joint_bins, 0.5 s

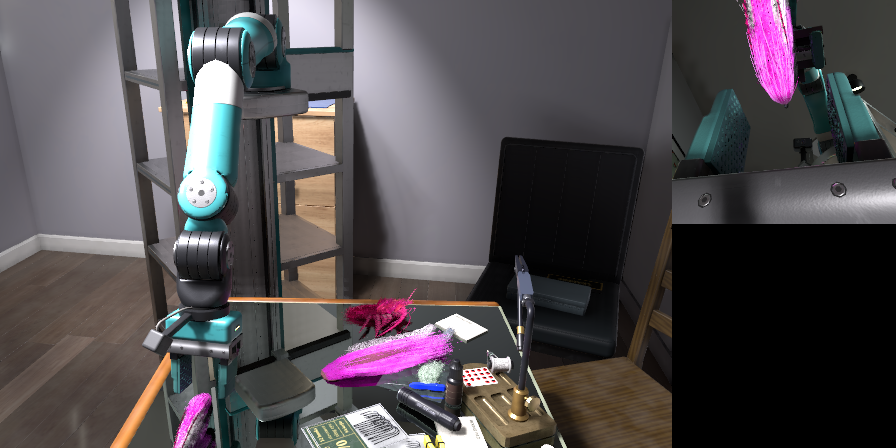R joints 35 86 62 2 20 9, 702 -442 63, 14 -14 -98, -71 -71 0, 56. Torso joints 857. Camera 1363 -652 547, -78 52 -34, 55 83 -1

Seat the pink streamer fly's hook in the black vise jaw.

128 156 84 129 144 129 152 128
